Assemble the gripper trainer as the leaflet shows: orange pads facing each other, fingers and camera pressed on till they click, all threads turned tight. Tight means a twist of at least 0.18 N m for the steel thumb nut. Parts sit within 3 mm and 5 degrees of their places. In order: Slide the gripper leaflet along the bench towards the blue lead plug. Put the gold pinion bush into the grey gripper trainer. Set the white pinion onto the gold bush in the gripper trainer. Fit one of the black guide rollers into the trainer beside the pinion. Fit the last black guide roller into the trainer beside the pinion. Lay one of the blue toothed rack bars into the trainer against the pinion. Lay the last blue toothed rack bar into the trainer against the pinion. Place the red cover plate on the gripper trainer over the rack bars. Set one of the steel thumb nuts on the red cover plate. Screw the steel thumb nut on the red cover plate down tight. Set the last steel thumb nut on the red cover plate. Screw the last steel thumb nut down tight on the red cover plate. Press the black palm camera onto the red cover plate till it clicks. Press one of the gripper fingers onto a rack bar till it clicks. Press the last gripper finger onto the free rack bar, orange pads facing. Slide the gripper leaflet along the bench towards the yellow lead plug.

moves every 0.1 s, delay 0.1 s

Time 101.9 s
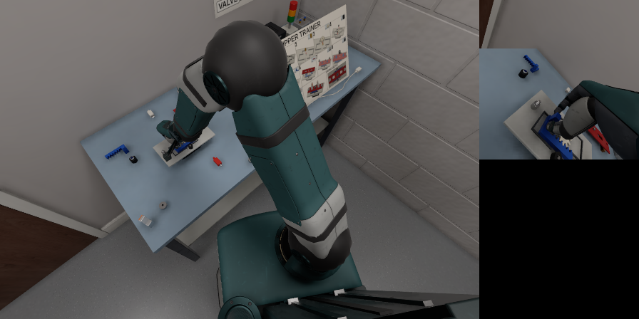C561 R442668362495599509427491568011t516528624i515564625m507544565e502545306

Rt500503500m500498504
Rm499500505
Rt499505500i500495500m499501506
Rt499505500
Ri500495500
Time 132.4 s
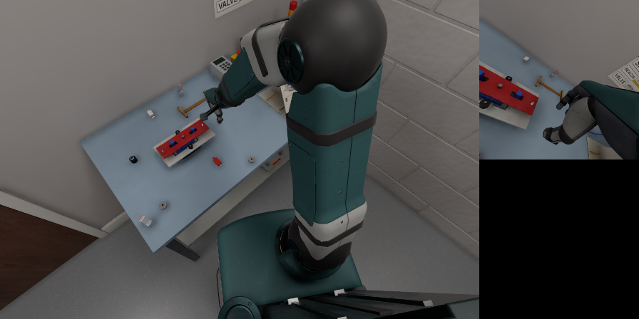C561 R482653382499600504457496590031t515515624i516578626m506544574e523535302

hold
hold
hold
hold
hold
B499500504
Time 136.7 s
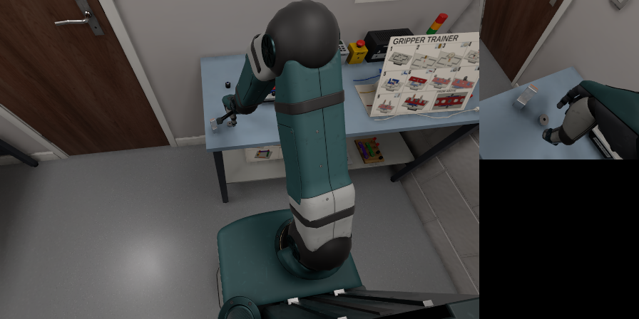C561 R493673395501600505465496594033t515514624i516579626m506544574e521547321

R498510503t500506500i500495500
R497521506
R497523506t500506500i500495500
R498519503t500505500i500494500
R499512500
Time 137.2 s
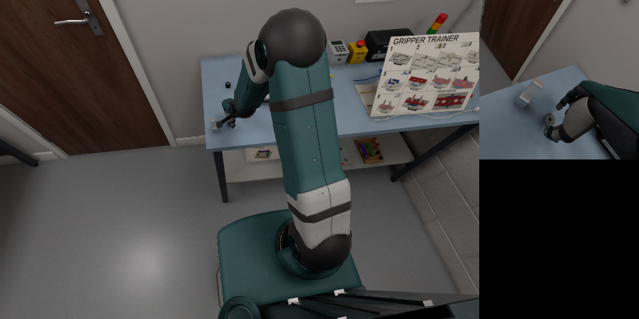C561 R492680397501600504465496594024t515520625i516575626m506544574e519552326

R500507500t500504500i500494500
R500503500t499504500i499494500
R500501500t499504500i499494500
Rt500505500i500494500
Rt500505500i500493500
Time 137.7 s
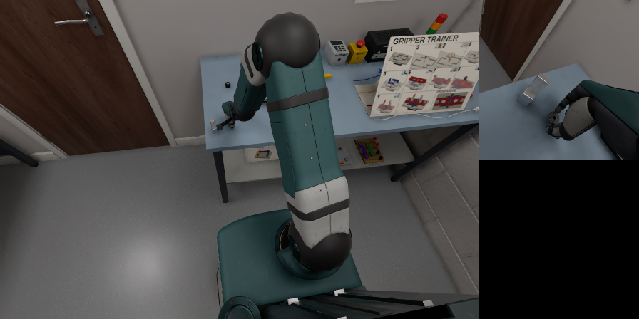C561 R492683397501600505465496594015t515525625i515566626m506544574e518554328

Rt500505500i501493500
Rt500501499i500497499
Rt500506498i501493497m500500499
Rt501512497i502489496m500500497
Rt501515496i502487496
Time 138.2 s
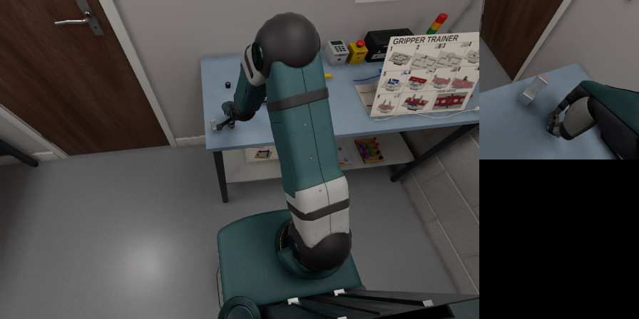C561 R492683397501600505465496594011t515527624i515561625m506544574e518554328

R500500500i502488496m500500497
R500499500m500500497
R500495500i502487496m500500497
R501488501m500500497
R505474507500501500500
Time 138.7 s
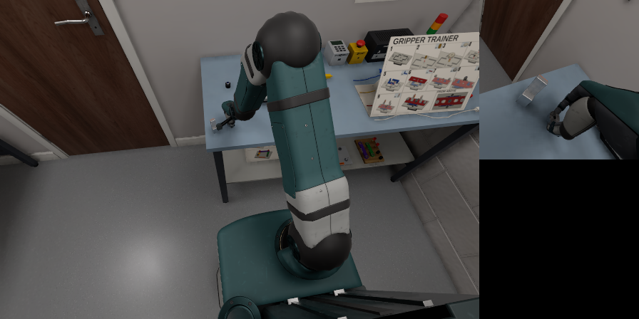C561 R492682397501600505465496594010t515528624i516561625m506544569e519554328

R509462515500503500500m500500497
R515461525500505500500
R521467534500506500500
R524476540500506500500t502513497m500500497
R527483543500507500500
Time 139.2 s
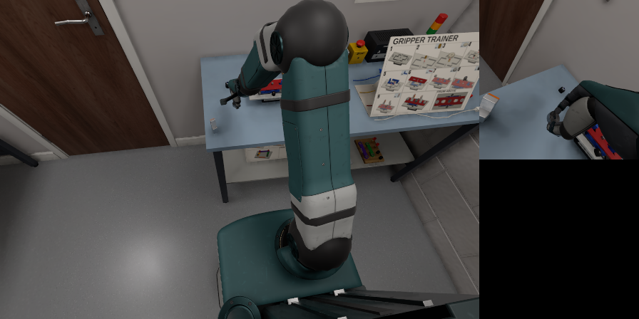C561 R500664409501600505473496596009t515529624i516562626m506544566e524547322

R528490544500507500500
R529496544500506500500
R526502540501505500500
R521505532501504500500
R513503518
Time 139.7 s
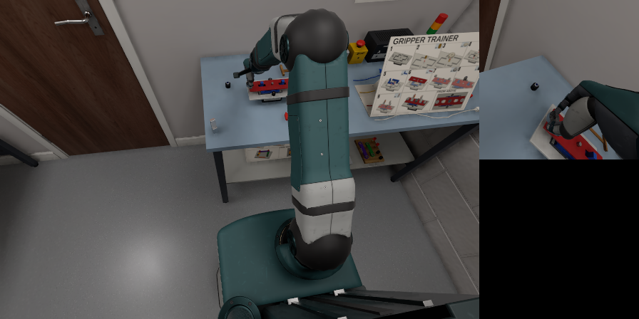C561 R514661432502600504484497599010t515528624i516562625m506544564e530555331

R505501506501501500500
hold
R501500500
hold
R500503500
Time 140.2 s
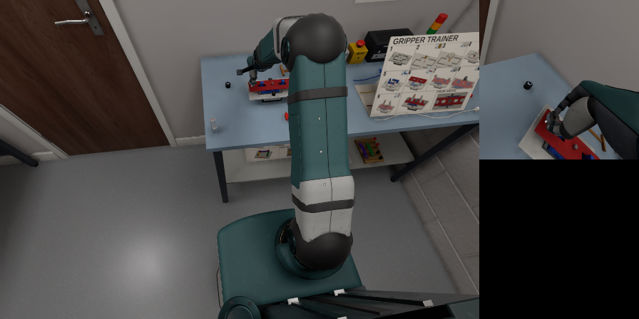C561 R516662435502600504485496599010t515528624i516562625m506544564e531558334

R500505500
R500506500
R500506500
hold
R500501500
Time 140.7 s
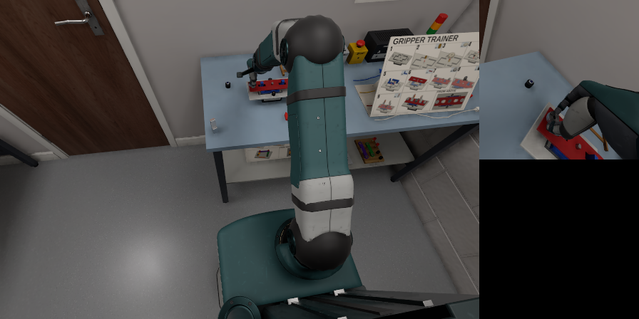C561 R516665435502600504485496599010t516528624i516561625m506544564e531559335

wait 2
Rt500510497i501490497m500501499
Rt500503499i500497499m500500499
Rt500499500i500501500m500499500
Rt500497500i500503500m500499501
Rt500495500i500505500
Rt500493500i500509500m500500502
Rt500497500i500507500m500500506
Ri500504500m500500506
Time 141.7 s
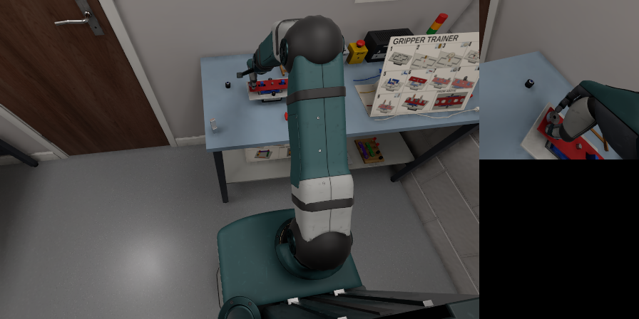C561 R516665435502600504485496599020t515522624i515569626m506544565e531559335

Rt500501500m500500506
Rm500500505
Rm500499503
Rm500500502
Rm500500502
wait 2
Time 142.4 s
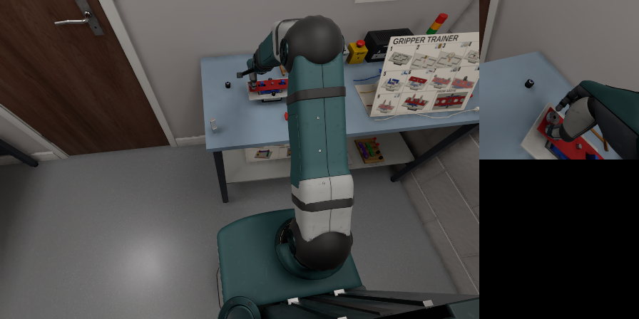C561 R516665435502600505485496599020t515522624i515571626m506543574e531559335

hold
R493501486500500501500
R488501476499501503500
R495500487
R505501503500502501500i500496499
R513502508500503500500i500495499
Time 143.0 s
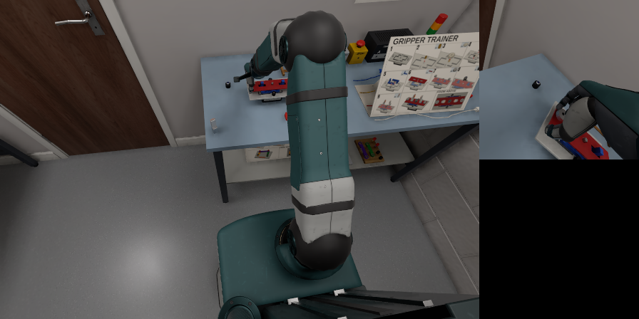C561 R513665429500600504486496599022t515522624i515575626m506543574e530556333

R517501504499503500500i499495499
R518500497499503500500i499494499
R515500495500502500500i499492499
R506500515i500491499
R497500536
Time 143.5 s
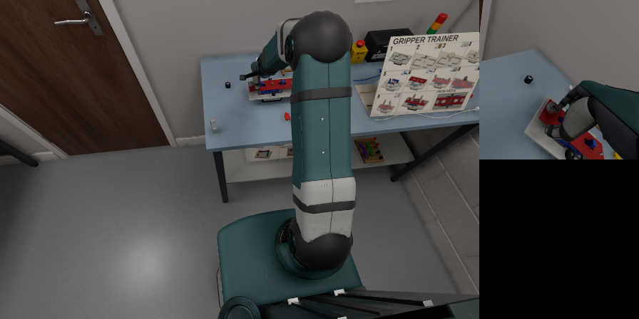C561 R519665430499600504491496600021t515522624i514573625m506543574e532556333

R493501524500499500500i501500500
R491500500500498500500i501503501
R488498492501498500500i500503501
R485500496500498500500t504503500
R484500503500498500500t506505500
